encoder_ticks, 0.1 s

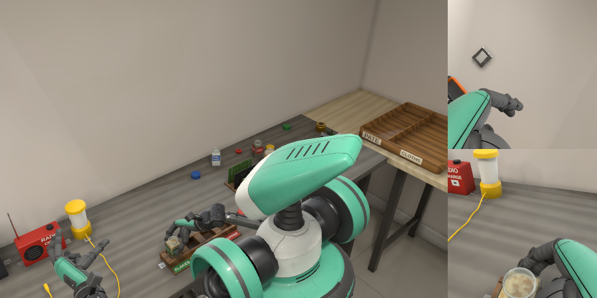R joints 29 13 -50 111 13 -69 71, 443 116 61, -2 58 -82, 100 0 -2, 39, tips 16 16 124, 24 71 126, 7 71 125, -10 43 56, -22 41 51. L joints -48 28 78 140 112 -27 48, 334 424 392, 76 -65 2, -64 -75 -18, 96, tips 15 12 123, 23 -106 124, 6 -106 125, -10 -40 66, -21 -39 60. Torso joints 284. Base. Camera -437 571 1130, 65 -51 -56, -62 -79 0
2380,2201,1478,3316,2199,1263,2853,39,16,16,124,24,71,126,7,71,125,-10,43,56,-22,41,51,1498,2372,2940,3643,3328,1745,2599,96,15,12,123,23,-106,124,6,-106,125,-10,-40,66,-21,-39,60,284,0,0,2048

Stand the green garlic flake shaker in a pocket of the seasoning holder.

2381,2201,1478,3315,2199,1262,2853,42,17,15,125,24,73,126,7,72,125,-10,43,56,-21,41,52,1498,2372,2941,3643,3327,1745,2600,96,15,12,123,23,-106,124,5,-106,125,-10,-40,66,-21,-39,60,284,0,0,2048
